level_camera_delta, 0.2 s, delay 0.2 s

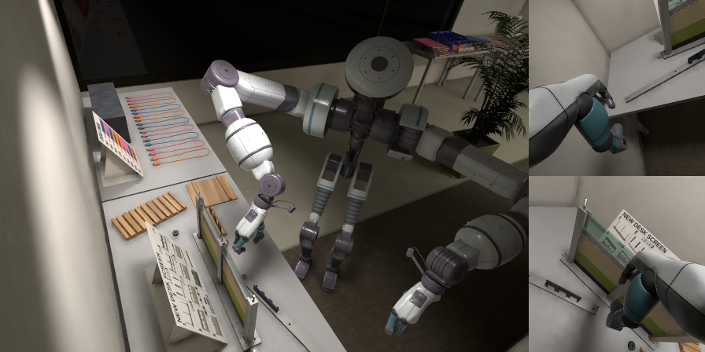R 19 945 753, 0 100 0, -73 0 -69, 26, tips 24 26 135, 25 89 134, 8 54 93. L 490 958 492, 0 100 1, 70 0 71, 24, tips 24 -28 133, 25 -89 135, 9 -54 92. Base. Camera 1150, 5 63 78, 100 -8 0

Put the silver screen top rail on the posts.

R499600501499500500501t500500499i500500500m500500500 L435568446499501501502t500502500i500499500m500500501 B500500500
